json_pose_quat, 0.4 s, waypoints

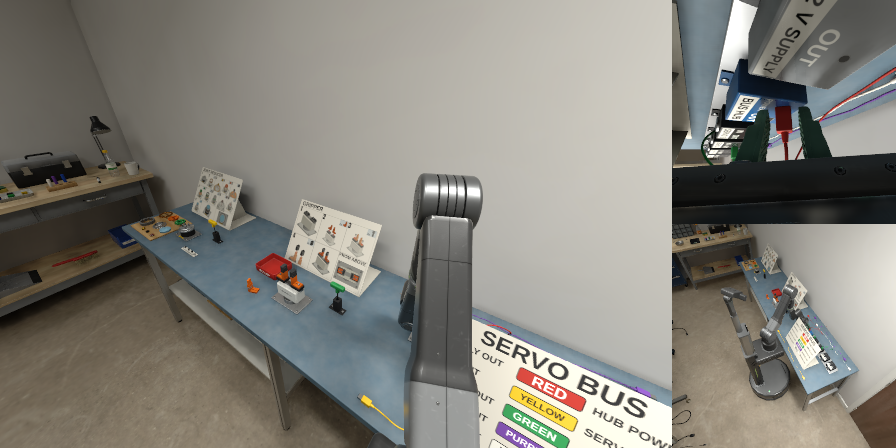R 536 33 62, 34 -60 -72, 87 49 0, 28. Base. Camera -94 53 754, 71 50 -50, 58 -82 0
{"arm": {"position": [0.536, 0.033, 0.062], "rotation": [0.321, 0.468, 0.802, -0.187], "gripper": 0.028}, "base": [0.000, 0.000, 0.000]}

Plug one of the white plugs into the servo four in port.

{"arm": {"position": [0.532, 0.045, 0.111], "rotation": [0.309, 0.493, 0.794, -0.177]}}
